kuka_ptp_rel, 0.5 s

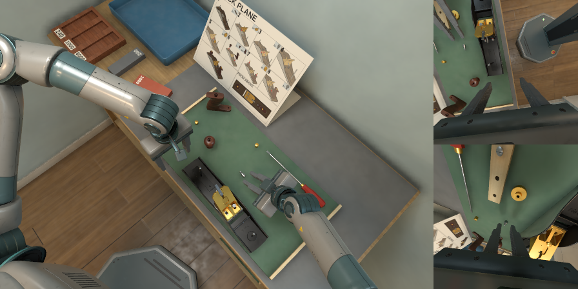R joints 115 47 -129 110 -57 29 130, 623 -145 59, 21 62 -76, -98 10 -18, 25. L joints 126 23 -112 110 -61 75 -30, 518 69 167, 0 0 -100, -96 27 0, 80. Torso joints 619. Base. Camera 324 -221 1012, 32 23 -92, 57 -82 0

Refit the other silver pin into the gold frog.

R: PTP_REL {A1 -1.62, A2 -0.42, A3 -1.11, A4 0.01, A5 2.44, A6 -4.37, A7 5.90}
